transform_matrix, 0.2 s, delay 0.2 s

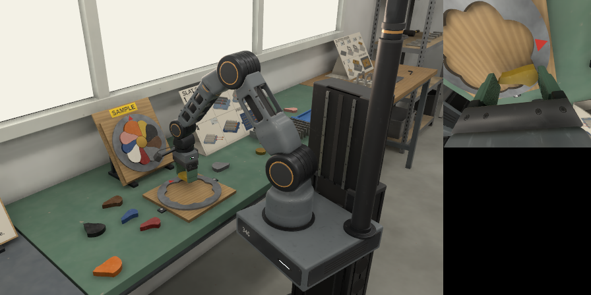R 185 -413 57, -1 0 -100, 4 -100 0, 71. Base. Camera 753 708 755, -49 -76 -43, -84 55 -2
matrix: 0.999 0.039 -0.011 0.185 0.039 -0.999 0.000 -0.413 -0.011 0.000 -1.000 0.057; gripper: 0.071
base: 0.000 0.000 0.000

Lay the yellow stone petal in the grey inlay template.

matrix: 0.999 0.043 -0.001 0.186 0.043 -0.999 -0.007 -0.414 -0.001 0.007 -1.000 0.051; gripper: 0.052
